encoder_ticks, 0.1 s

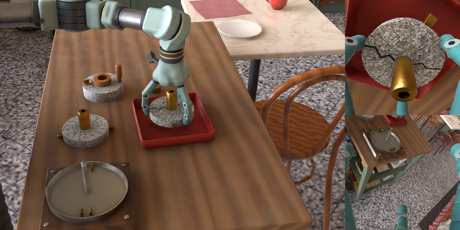R joints 12 60 38 116 -97 108 -150, 382 -359 1126, 49 78 -39, 85 -52 1, 142, tips 0 -82 147, 71 41 147, -71 41 147. L joints 86 28 -80 52 121 -116 -43, 646 281 912, 0 0 -100, 25 97 0, 113, tips 0 66 147, 55 -32 147, -55 -32 147. Torso joints 327. Base. Camera 789 -715 1589, -11 81 -57, 99 14 0
2190,2730,2480,3364,950,3280,345,142,0,-82,147,71,41,147,-71,41,147,3028,2372,1138,2643,3422,734,1560,113,0,66,147,55,-32,147,-55,-32,147,327,0,0,2048

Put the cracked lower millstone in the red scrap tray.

2189,2730,2481,3365,950,3280,344,142,0,-82,147,71,41,147,-71,41,147,3003,2372,1143,2647,3395,761,1547,98,0,29,144,9,-3,136,-8,-3,136,328,0,0,2048
